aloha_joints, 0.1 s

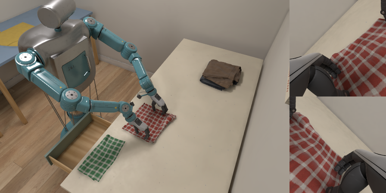R joints 76 8 -98 51 42 -47 68, 650 -68 801, 2 0 -100, 100 -1 2, 44, tips 15 18 124, 21 76 126, 4 76 126. L joints 66 19 -77 59 33 -51 53, 653 146 799, 2 0 -100, -100 0 -2, 44, tips 15 -18 124, 21 -76 125, 4 -77 126. Torso joints 311. Base. Camera 1034 -691 1852, -36 61 -71, 86 51 0
[1.159, 0.330, -1.338, 1.026, 0.582, -0.882, 0.934, 0.46, 0.015, -0.018, 0.124, 0.021, -0.076, 0.125, 0.004, -0.077, 0.126, 1.330, 0.133, -1.711, 0.893, 0.737, -0.828, 1.188, 0.45, 0.015, 0.018, 0.124, 0.021, 0.076, 0.126, 0.004, 0.076, 0.126, 0.311, 0.000, 0.000, 0.000]

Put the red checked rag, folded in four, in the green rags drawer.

[1.150, 0.320, -1.338, 0.998, 0.576, -0.861, 0.930, 0.45, 0.015, -0.017, 0.124, 0.021, -0.076, 0.125, 0.004, -0.076, 0.126, 1.317, 0.120, -1.711, 0.864, 0.730, -0.812, 1.186, 0.46, 0.015, 0.018, 0.124, 0.021, 0.076, 0.126, 0.004, 0.076, 0.126, 0.311, 0.000, 0.000, 0.000]
